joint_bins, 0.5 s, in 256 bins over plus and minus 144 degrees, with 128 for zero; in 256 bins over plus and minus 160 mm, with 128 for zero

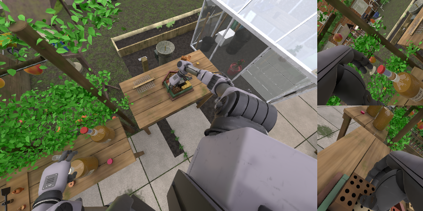R joints -1 49 60 93 -71 -96, 319 -556 108, -3 2 -100, 51 86 0, 25, tips 15 26 124, 22 66 125, 5 66 125, -12 43 56, -28 40 51. L joints 11 5 135 32 -96 -33, 480 201 422, 34 -2 -94, -63 74 -24, 72, tips 15 -4 124, 24 -90 126, 5 -90 125, -11 -40 66, -27 -38 59. Torso joints 667. Base. Head -60 69. Camera 188 -48 954, 18 -31 -93, -87 -50 0

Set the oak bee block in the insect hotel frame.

130 127 125 127 128 126 28 127 123 131 128 130 129 128 131 129 128 128 128 128 128 128 128 128 128 128 128 128 190 128 128 128 128 128 128 128 128 128 128 128 128 128 128 128 128 128 128 128 128 128
